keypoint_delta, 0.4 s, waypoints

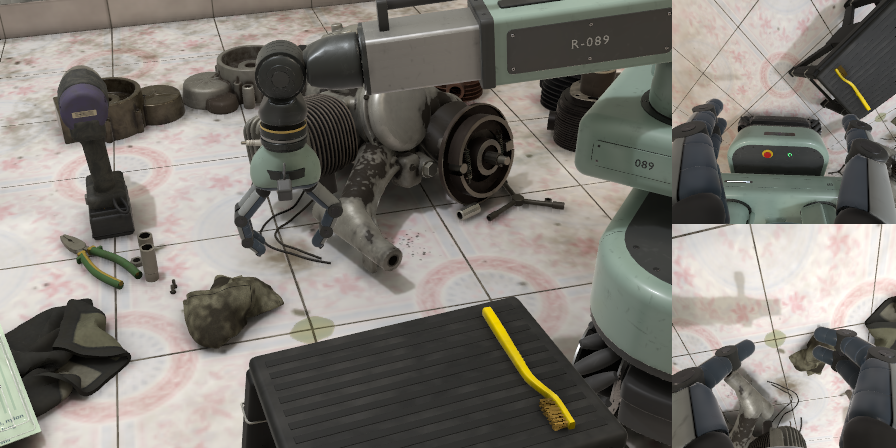R -83 663 976, -2 100 -7, -100 -2 -10, 62, tips 0 -40 139, 12 39 140, -12 39 140. L 338 370 526, 0 100 0, -85 0 53, 126, tips 0 75 145, 12 -74 147, -12 -74 147. Camera 895, -2 54 84, 100 3 0

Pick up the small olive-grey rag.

R418609605487503510495498522t500500500i500500500m500500500 L500500500
